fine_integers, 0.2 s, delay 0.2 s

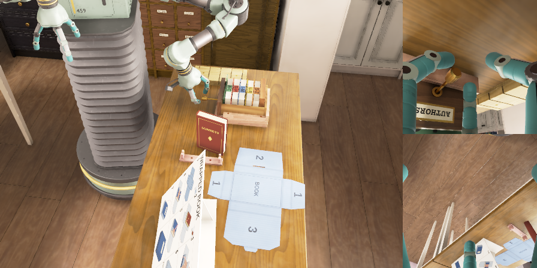R 378 -60 348, 0 0 -100, 0 100 0, 142, tips 0 -82 147, 71 41 147, -71 41 147. L 312 403 56, -14 32 -94, -63 -76 -17, 42, tips 0 29 146, 25 -14 147, -25 -14 147. Base. Camera 1534 363 1098, -69 3 -72, 4 100 0
37788,-5965,34832,6,-31392,30,14210,0,-8182,14668,7071,4081,14673,-7069,4080,14674,31196,40251,5607,-26993,9296,3492,4193,0,2927,14618,2506,-1439,14654,-2487,-1439,14677,0,0,0

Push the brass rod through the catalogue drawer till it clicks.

37791,-5949,34835,4,-31387,26,14210,0,-8180,14669,7068,4079,14675,-7068,4079,14675,31539,39224,5570,-27660,6332,3002,2829,0,2295,14616,1910,-1135,14652,-1745,-998,14678,10,-2,0
